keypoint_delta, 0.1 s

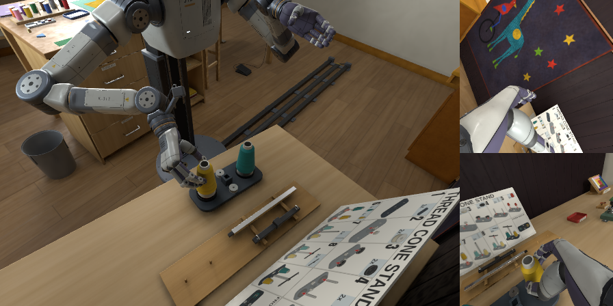R -58 499 400, 74 65 -17, -23 0 -97, 37, tips 14 19 124, 24 70 126, 6 71 125, -10 43 56, -22 42 51. L 225 253 708, -4 2 -100, -97 -22 4, 96, tips 15 12 123, 21 -106 124, 4 -106 125, -13 -107 122, -28 -104 102. Base. Camera 601, 2 73 69, 100 -2 0

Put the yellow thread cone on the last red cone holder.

R500509500497500486503500514t502521496i499489498m500490497r500500500l500500500 L500500500 B500500500
